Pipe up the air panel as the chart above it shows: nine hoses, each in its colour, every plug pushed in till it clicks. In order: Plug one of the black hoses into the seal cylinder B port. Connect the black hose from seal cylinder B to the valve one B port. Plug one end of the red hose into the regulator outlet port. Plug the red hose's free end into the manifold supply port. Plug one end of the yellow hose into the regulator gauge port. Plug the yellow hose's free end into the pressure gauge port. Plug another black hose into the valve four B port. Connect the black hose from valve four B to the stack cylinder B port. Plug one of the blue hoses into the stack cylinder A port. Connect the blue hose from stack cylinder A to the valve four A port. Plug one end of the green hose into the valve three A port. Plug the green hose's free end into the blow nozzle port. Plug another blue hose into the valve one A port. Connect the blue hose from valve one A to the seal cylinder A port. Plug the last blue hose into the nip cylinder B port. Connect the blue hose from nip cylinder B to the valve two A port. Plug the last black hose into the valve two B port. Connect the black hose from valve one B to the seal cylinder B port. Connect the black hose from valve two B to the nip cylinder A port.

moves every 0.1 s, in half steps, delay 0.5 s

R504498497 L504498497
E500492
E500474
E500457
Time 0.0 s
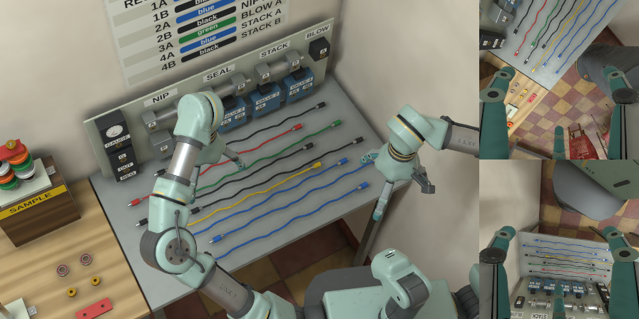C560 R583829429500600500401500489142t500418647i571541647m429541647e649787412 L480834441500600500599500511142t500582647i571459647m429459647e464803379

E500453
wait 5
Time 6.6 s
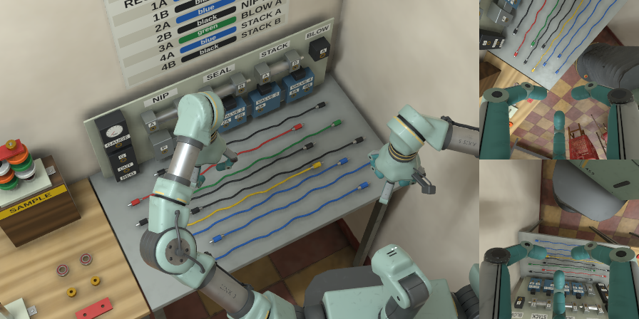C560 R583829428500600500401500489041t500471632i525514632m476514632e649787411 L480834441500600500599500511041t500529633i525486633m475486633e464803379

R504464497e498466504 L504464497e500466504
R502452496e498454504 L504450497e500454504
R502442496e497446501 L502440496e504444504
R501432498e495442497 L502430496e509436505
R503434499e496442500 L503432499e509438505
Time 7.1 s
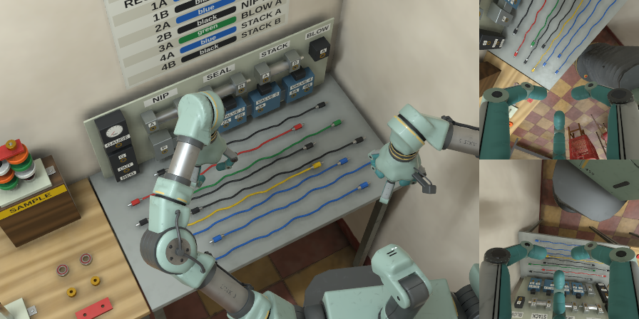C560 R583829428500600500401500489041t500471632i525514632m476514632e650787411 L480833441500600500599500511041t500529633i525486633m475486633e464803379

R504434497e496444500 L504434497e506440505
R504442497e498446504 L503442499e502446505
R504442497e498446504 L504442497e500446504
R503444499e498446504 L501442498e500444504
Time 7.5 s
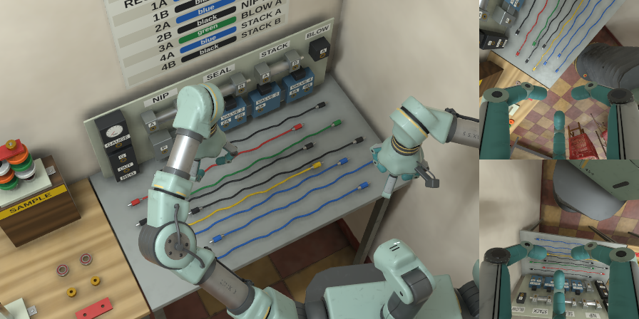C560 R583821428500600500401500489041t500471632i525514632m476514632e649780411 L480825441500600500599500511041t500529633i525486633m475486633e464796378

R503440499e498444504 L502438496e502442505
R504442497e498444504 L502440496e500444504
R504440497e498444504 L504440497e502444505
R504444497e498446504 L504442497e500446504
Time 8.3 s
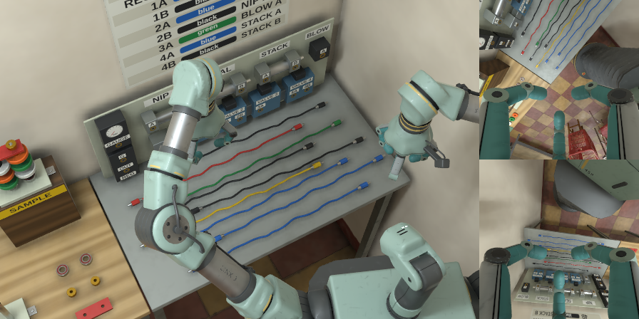C560 R583801428500600500401500489041t500471632i525514632m476514632e649762411 L480806441500600500599500511041t500529633i525486633m475486633e465777378

R502442496e498444504 L504442497e500444504
R502442496e498444504 L504440497e500444504
R504444497e498444504 L504440497e500444504
R504442497e498444504 L504440497e502444505
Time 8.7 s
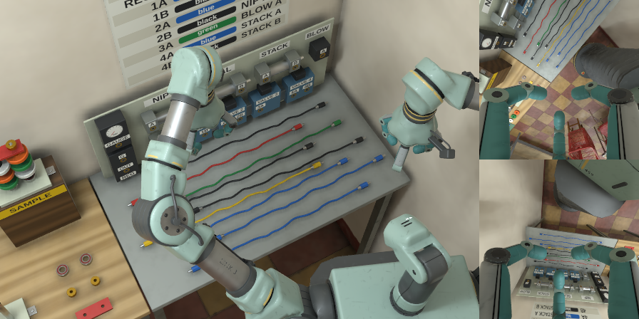C560 R583794428500600500401500489041t500471632i525514632m476514632e649753411 L480798441500600500599500511041t500529633i525486633m475486633e465768378

R504444497e498446504 L504442497e502444505
R504444497e498446504 L504444497e500446504
R504452497e501450507 L502450496e495452506
R504460497e502454510 L502460496e490460506
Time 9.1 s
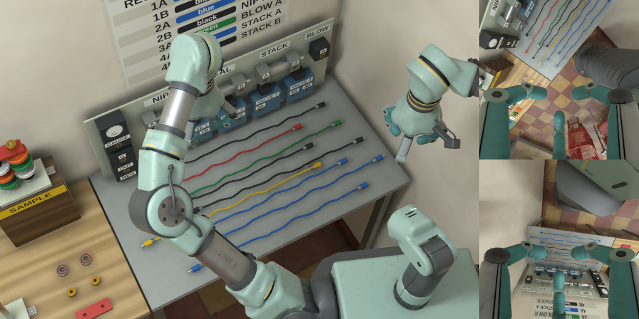C560 R583783428500600500401500489041t500471632i525514632m476514632e649744410 L480788441500600500599500511041t500529633i525486633m475486633e465759378

R504474497e502468510 L502472496e492472507
L503486499
hold
hold
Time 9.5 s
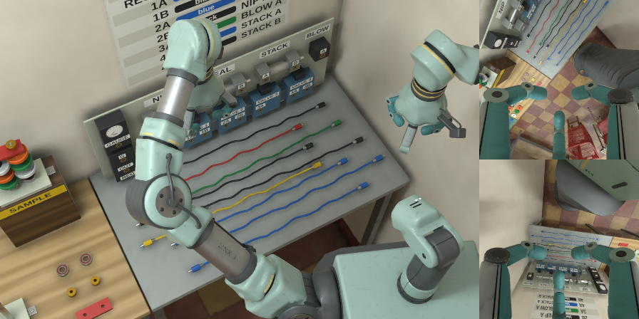C560 R583775428500600500401500489041t500471632i525514632m476514632e649735410 L480779441500600500599500511041t500529633i525486633m475486633e465750378

hold
hold
hold
hold
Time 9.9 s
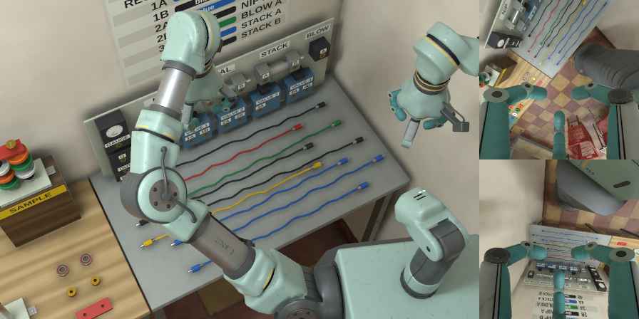C560 R583771428500600500401500489041t500471632i525514632m476514632e650728411 L480775441500600500599500511041t500529633i525486633m475486633e464744378

L502498496
L496506498501498498500
L487520500500494496500e488512501
L476538503501488489500e479522498
L466560505499482484500e468532493
L459580506500476478500e456546489
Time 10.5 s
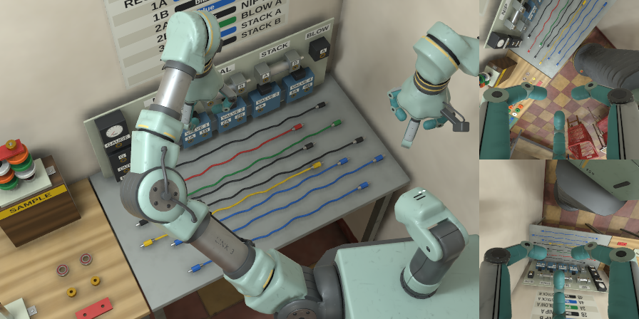C560 R583771428500600500401500489041t500471632i525514632m476514632e650728411 L480775441500600500599500511041t500529633i525486633m475486633e464745379

L456600507500470473500e449558485
L458616508499464466500e443570480
L462630508500458460500e440580476
L474642507500450451500e438590471
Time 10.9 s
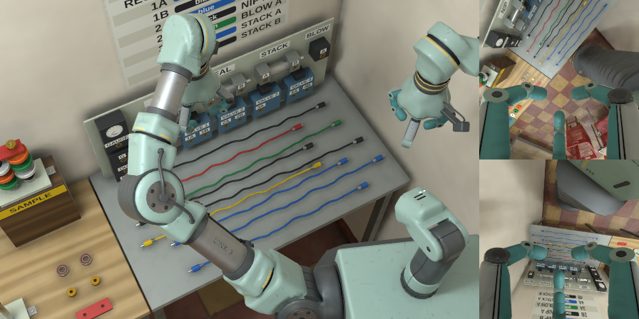C560 R583771428500600500401500489041t500471632i525514632m476514632e650728411 L478778441502600500599498514041t500529633i525486633m475486633e462746378

L484648505498442445500e439598465
L496650504495434439500e444604460
L504646504491428437500e449606459
L511638505488424436500e456608455
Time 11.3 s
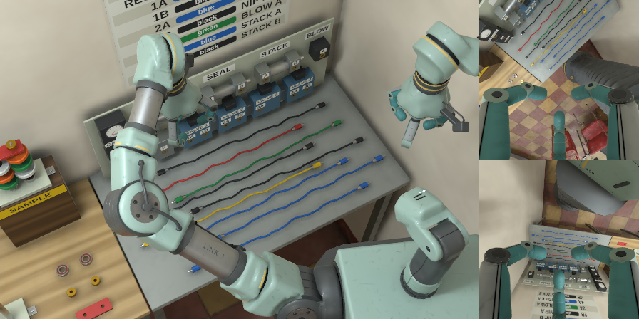C560 R583771428500600500401500489041t500471632i525514632m476514632e650728411 L471793443516599501595484528041t500529633i525486633m475486633e454755375

L515630505484422434500e463606454
L518620505482424435500e471600456
L517608502480426438500e478594455
L515596501477432444500e484586461
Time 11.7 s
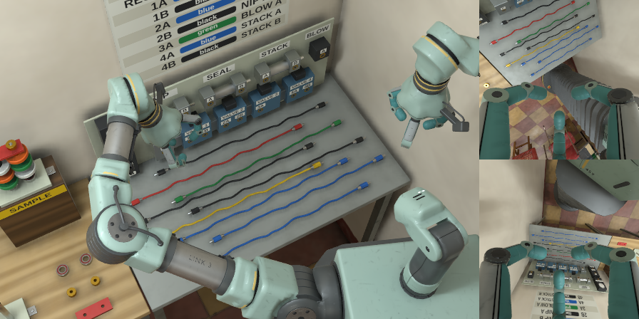C560 R583771428500600500401500489041t500471632i525514632m476514632e650728411 L468817445542590508574460554041t500529633i525486633m475486633e444770369

L512582499478438451500e489574463
L510568498479448458500
L506552496483460467500
L504534496488472478500
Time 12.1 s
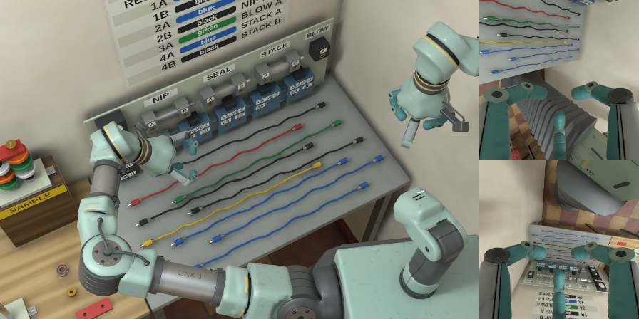C560 R583771428500600500401500489041t500471632i525514632m476514632e650728411 L470838446565572524528447580041t500529633i525486633m475486633e438787362

L504518496493484487500
hold
hold
hold
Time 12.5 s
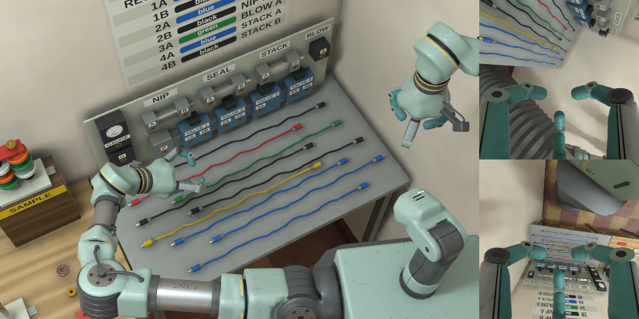C560 R583770428500600500401500489041t500471632i525514632m476514632e650728411 L472853448573555542482457588041t500529633i525486633m475486633e436800355

hold
hold
hold
L502494492
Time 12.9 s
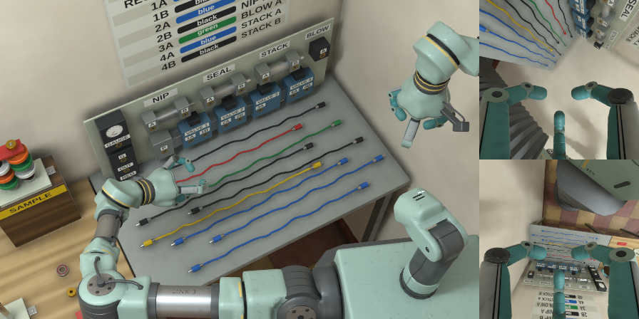C560 R583771428500600500401500489041t500471632i525514632m476514632e650728411 L473857448572550548467464587041t500529633i525486633m475486633e435805353

hold
hold
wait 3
L504494497501496498500
L504496502504492493500
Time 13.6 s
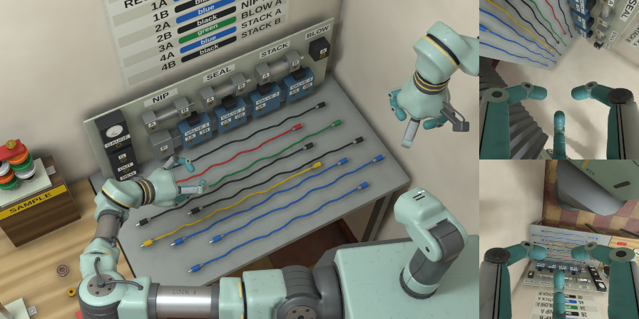C560 R583771428500600500401500489041t500471632i525514632m476514632e650728411 L473857448572550548467464587041t500529633i525486633m475486633e435805352

L504496506505484487500
L501498512505478480500
L501498516506470474500e504554475
L498500521508462466500
L496502525507456459500
L490504529507450452500
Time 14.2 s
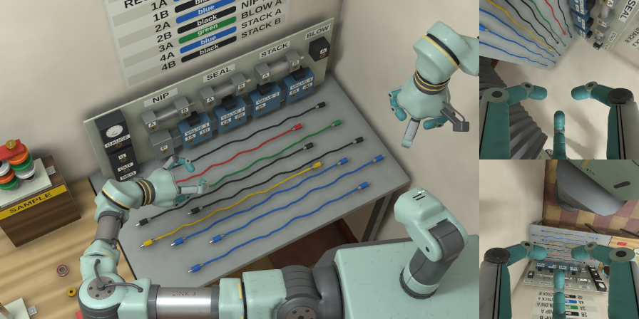C560 R583771428500600500401500489041t500471632i525514632m476514632e650728411 L473857448572550548466464587041t500529633i525486633m475486633e435807352

L485508530506444445500
L483514529503440437500
L479522528501438431500
L478532527496436424500
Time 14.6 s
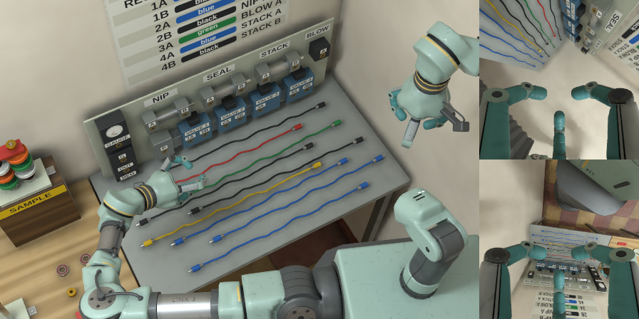C560 R583771428500600500401500489041t500471632i525514632m476514632e650728411 L472857451570540558452466581041t500529633i525486633m475486633e436814348

L479542523493438420500
L487556521488438413500
L496570516485442410500
L511582514481446405500
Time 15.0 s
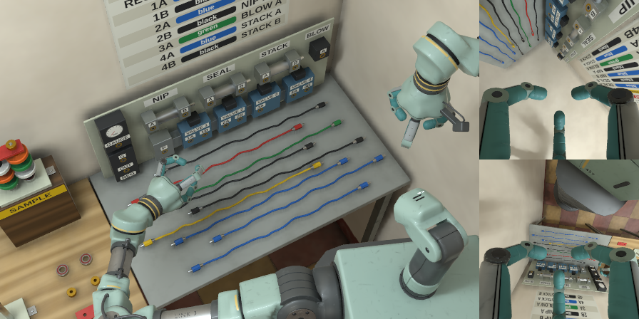C560 R583770428500600500401500489041t500471632i525514632m476514632e650728411 L470858457559520578425481563041t500529633i525486633m475486633e439830341

L528590512479452404500
L548596511475458402500
L567596509475464404500e624610516
L587592510473470408500e628600522
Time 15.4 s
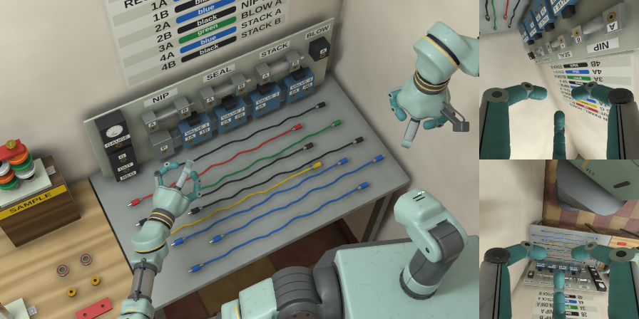C560 R583771428500600500401500489041t500471632i525514632m476514632e650729411 L465863462534502594407518533041t500529633i525486633m475486633e449852336

L605586510473478412500e630588526
L620574511473486417500e623574531
L625562510474490422500
L628546509476496427500
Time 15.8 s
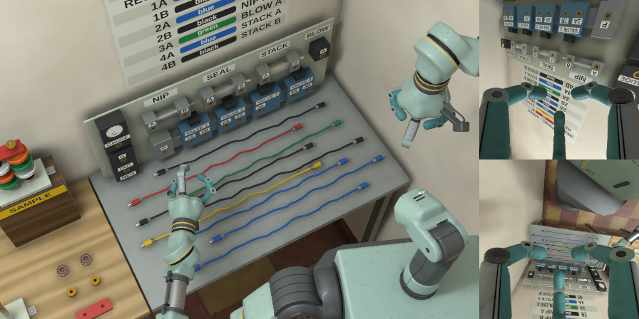C560 R583771428500600500401500489041t500471632i525514632m476514632e650728411 L467879465503504600429571499041t500529633i525486633m475486633e465872335

L624534507479498435500e601540531
L618520506482502444500e590530530
L607512505486504453500e582524528
L590504503488504462500e566516524
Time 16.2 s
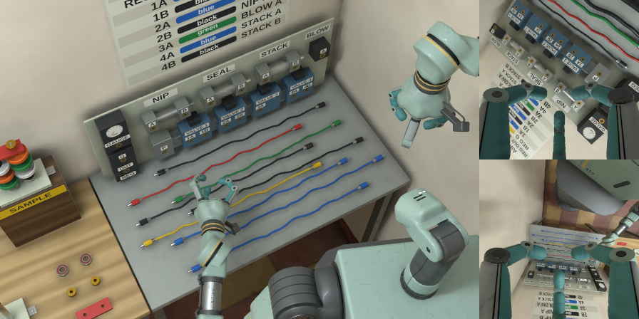C560 R583770428500600500401500489041t500471632i525514632m476514632e650728411 L481894467494520598474594479041t500529633i525486633m475486633e486887339

L572500503490504470500e550512521
L551498501493504478500e534508517
L530498499e519504512
Le508502506
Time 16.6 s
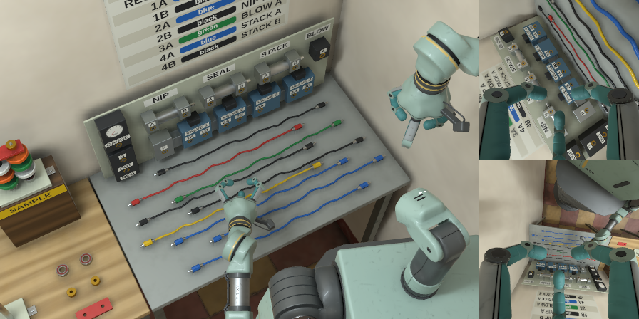C560 R583771428500600500401500489041t500471632i525514632m476514632e649728411 L501901468502533594511594467041t500529633i525486633m475486633e503894343

hold
L501496498
hold
hold
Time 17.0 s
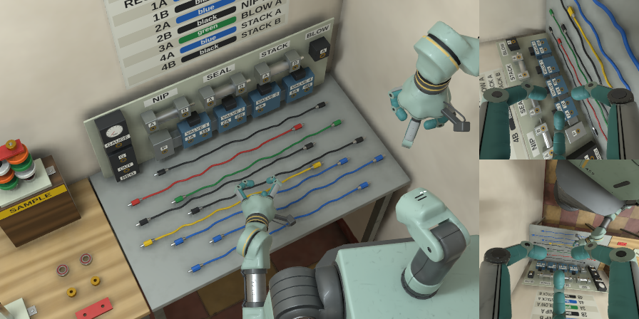C560 R584771428500600500401500489041t500471632i525514632m476514632e649728411 L515902469511537592528588461041t500529633i525486633m475486633e513897346

hold
hold
L499500502
hold
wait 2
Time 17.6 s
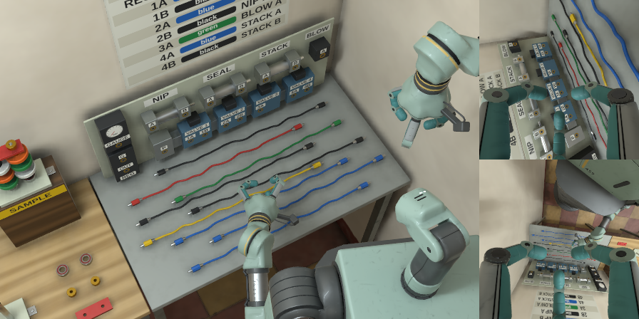C560 R583771428500600500401500489041t500471632i525514632m476514632e649728411 L516902469512537592529587461041t500529633i525486633m475486633e514897347

hold
R501498498
R496504500497496501500
R482518504491488504500
R465536511480478508500e479526546
R446556518470468514500e468540567
R431574521463460519500e458554582
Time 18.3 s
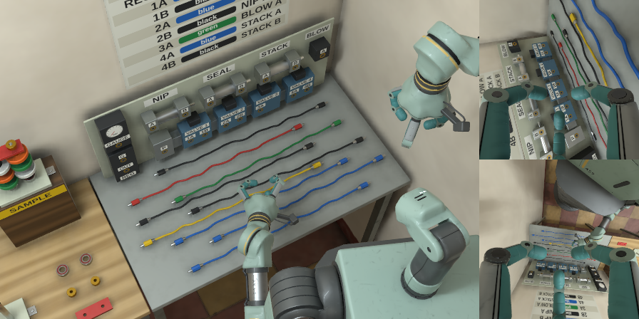C560 R583771428500600500401500489041t500471632i525514632m476514632e649728411 L516902469512537592529587461041t500529633i525486633m475486633e513897347

R417590518457454528500e453572597
R406600513452452534500e448588603
R398606507450454542500e444600606
R397604499450458546500e442610601
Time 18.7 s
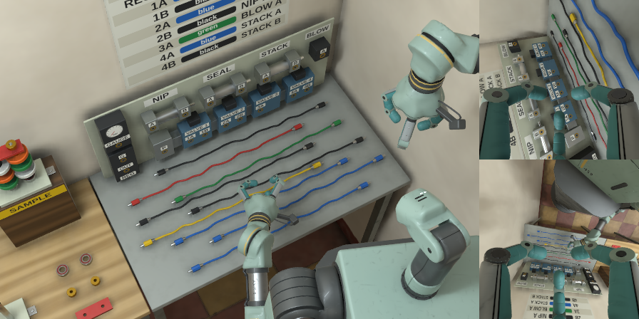C560 R580774429498600494402497482041t500471632i525514632m476514632e648730415 L516902469512537592529587461041t500529633i525486633m475486633e513897347

R398600493451464547500e447616592
R407590489456472547500e450614578
R417578487462480544500e457606563
R433562486470486537500e465590547
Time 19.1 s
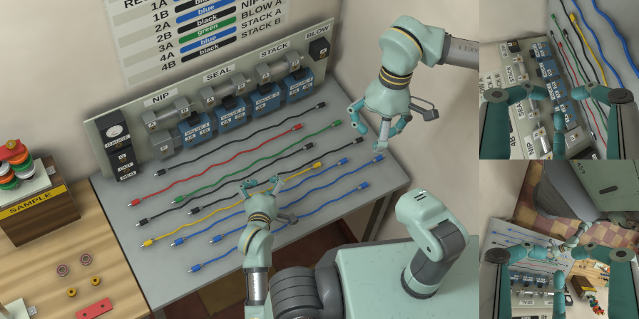C560 R566788432489594468411476461041t500471632i525514632m476514632e641740428 L516903470512538592529587460041t500529633i525486633m475486633e513897347

R452544489478492527500e474570534
R471526492486496518500
hold
hold
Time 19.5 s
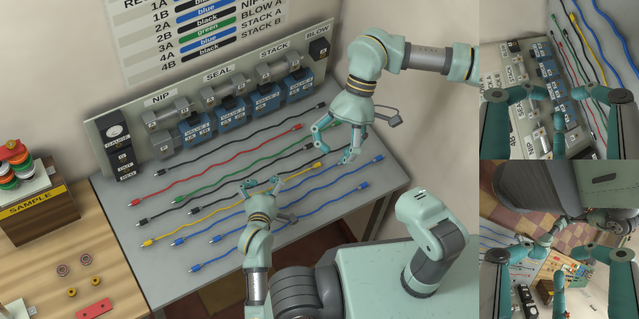C560 R551802431477580444427448455041t500471632i525514632m476514632e632757443 L516902469512538592529587460041t500529633i525486633m475486633e514897347

hold
hold
R501500498498502499500
R493508505491508500500
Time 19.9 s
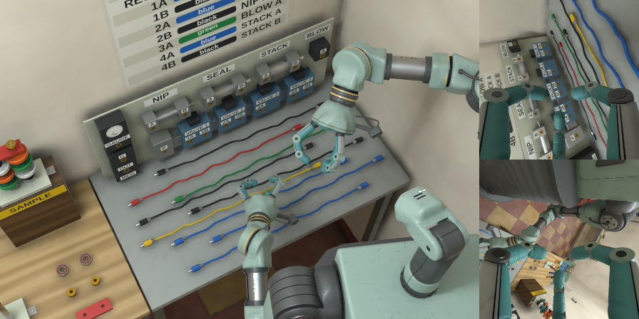C560 R541811429468565431441430461041t500471632i525514632m476514632e627769450 L516902469512537592529587461041t500529633i525486633m475486633e514897347

R478524518479518498500
R465540529467528499500
R464544531465530498500
R473534522474522498500
hold
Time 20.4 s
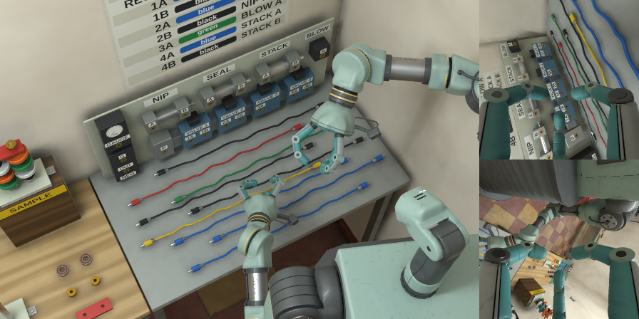C560 R541811429468564431442429461041t500471632i525514632m476514632e627770450 L516902469512537592529587461041t500529633i525486633m475486633e514897347

hold
hold
hold
hold
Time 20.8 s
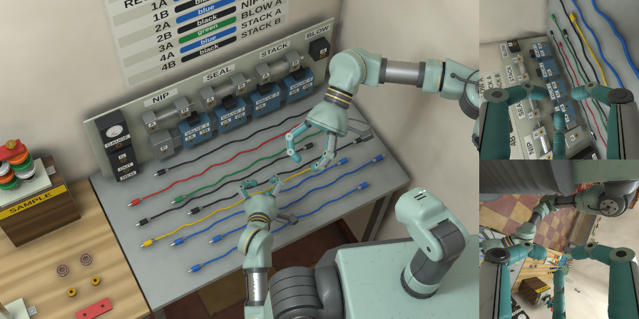C560 R536816433460555427437425479041t500471632i525514632m476514632e626779453 L516902469512538592529587460041t500529633i525486633m475486633e513897347

B500500502
B499503511
B498507527
B497512544
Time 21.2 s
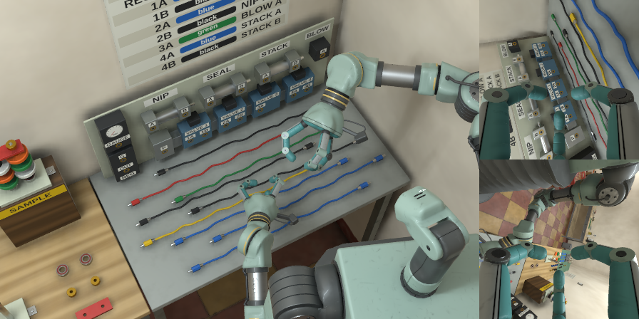C560 R534818434456550425436424486041t500471632i525514632m476514632e626782454 L516902469512537592529587461041t500529633i525486633m475486633e514897347

B497515559
B496518569
L495498497 B495519574
B495519574
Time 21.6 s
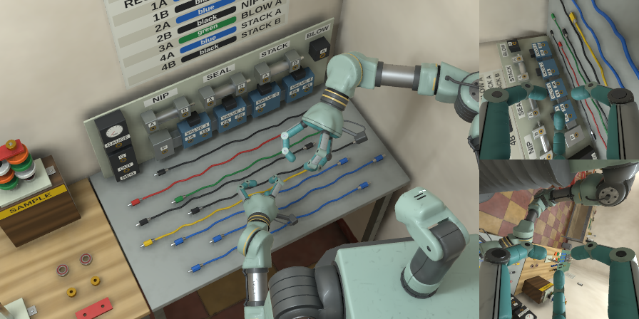C560 R533818434457550425436424486041t500471632i525514632m476514632e624782454 L515902469512538592530587461041t500529633i525486633m475486633e513897346

B495517569
B496515559
B497511545
B498507529
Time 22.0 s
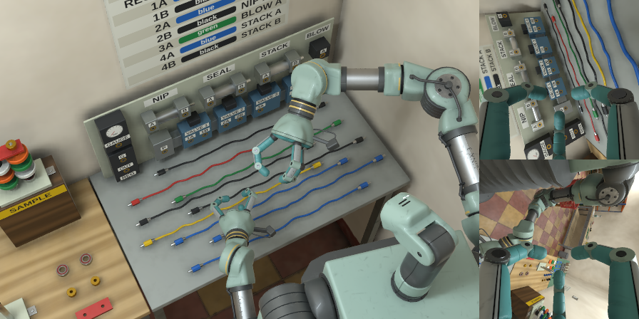C560 R516818424468550420439424477041t500471632i525514632m476514632e603782457 L493902456498538593535587466041t500529633i525486633m475486633e509897334

hold
hold
hold
hold
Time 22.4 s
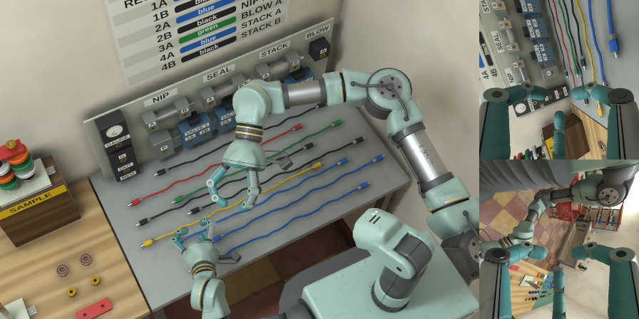C560 R496818406485551415444425465041t500471632i525514632m476514632e576782457 L467903433480537591541587473041t500529633i525486633m475486633e507897317

hold
hold
hold
hold
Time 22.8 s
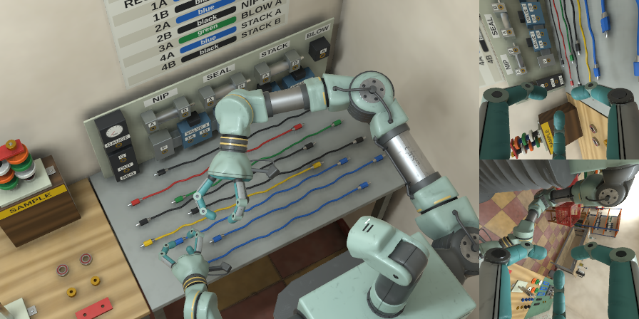C560 R492818401489551414446425462041t500471632i525514632m476514632e569782456 L462902427476537590542587475041t500529633i525486633m475486633e507897313

hold
hold
hold
R500500500498500504500
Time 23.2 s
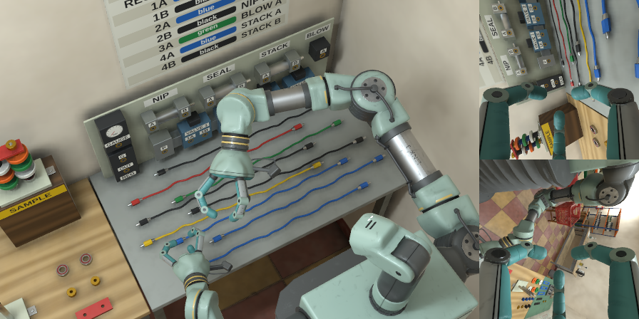C560 R492818402489550414446424463041t500471632i525514632m476514632e569782456 L462902427476538589542587475041t500529633i525486633m475486633e507897313

R494502500494502508500
R488506502489502515500
R482508507486504520500
R478512511482506525500e504570517
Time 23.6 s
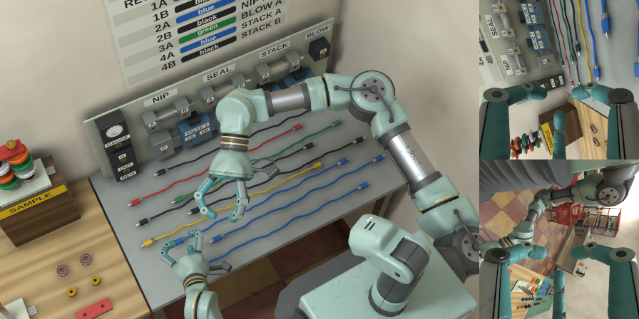C560 R492818402489551414446424462041t500471632i525514632m476514632e569782456 L462902427476537589542587475041t500529633i525486633m475486633e507897313

R471514519479512531500e511590522
R468520524476516536500
R464524535474520540500
R462532545472526545500
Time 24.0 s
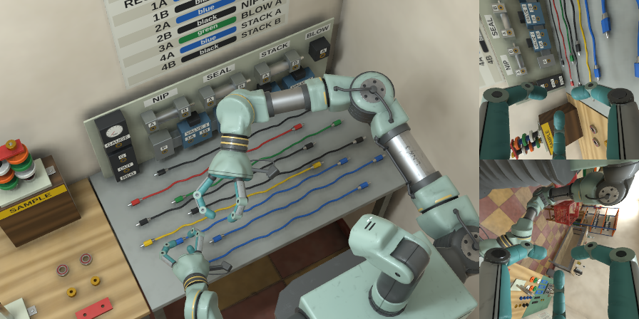C560 R491819402487548413449422465041t500471632i525514632m476514632e569784456 L462902427476537589542587475041t500529633i525486633m475486633e507897313

R461540556472532545500e531636508
R464548569472540545500e539646503
R469558581475546542500e545652494
R477570593477552538500e554648486
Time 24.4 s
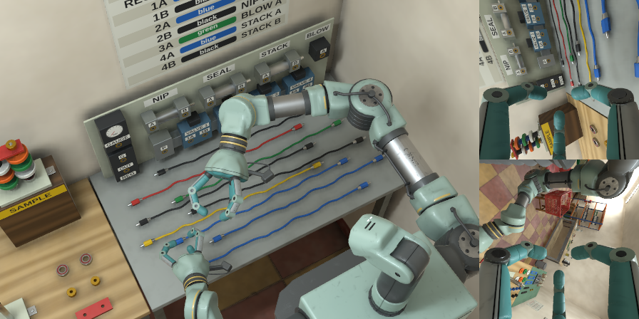C560 R486821404476535410460411476041t500471632i525514632m476514632e570797460 L462902427476537589542587475041t500529633i525486633m475486633e507896313

R486584604482558534500e559648476
R497602610484562527500e565644466
R509616616487564522500e569640457
R523628617489566515500e572630449
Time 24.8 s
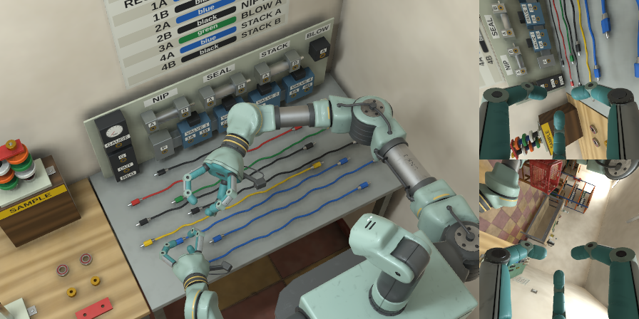C560 R478826413456513411481402495041t500471632i525514632m476514632e575817462 L462903427476538589542587475041t500529633i525486633m475486633e507896313

R536638614492566509500e573620444
R549646608496564501500e575610439
R560648599499560496500
R568648587501556492500
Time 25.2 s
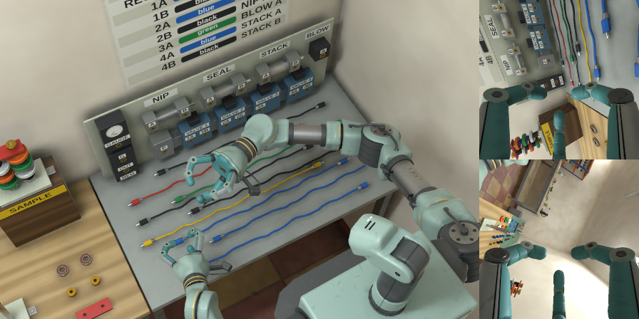C560 R474839429431493428502400509041t500471632i525514632m476514632e584840459 L462902427476538589542587475041t500529633i525486633m475486633e507897313

R573640574501550489500
R573628561501544486500
R571612550501538486500
R562594536502530487500
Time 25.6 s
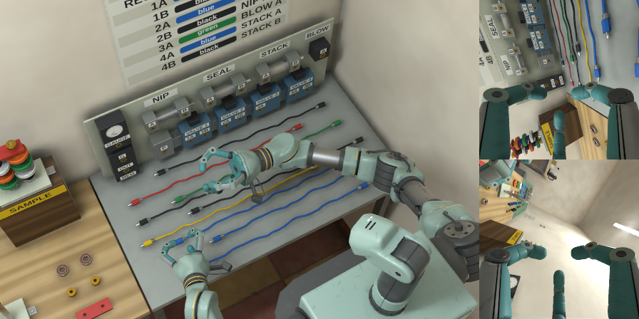C560 R478860449411484458512401511041t500471632i525514632m476514632e596860451 L462902427476537589542587475041t500529633i525486633m475486633e507897313

R552576527502524487500
R538552517502516490500
R523530509
hold
